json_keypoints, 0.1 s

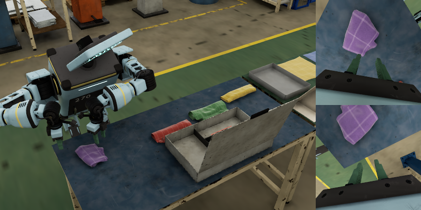R 400 -286 143, 0 0 -100, 96 -29 0, 35. L 436 -95 114, 1 1 -100, -48 88 1, 44. Base. Camera 1649 -501 1272, -67 42 -61, 54 84 -1
{"right": {"points": [400.5, -286.0, 262.9, 373.8, -277.6, 143.0, 426.4, -293.7, 142.8]}, "left": {"points": [435.2, -96.4, 234.2, 420.9, -67.1, 114.4, 451.4, -123.1, 114.0]}, "base": [0.0, 0.0, 0.000]}

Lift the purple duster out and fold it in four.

{"right": {"points": [406.4, -286.9, 262.9, 379.6, -278.9, 143.0, 432.5, -294.1, 142.8]}, "left": {"points": [438.4, -97.0, 230.2, 420.6, -71.5, 110.4, 457.6, -119.7, 110.0]}, "base": [0.1, 0.2, 0.000]}
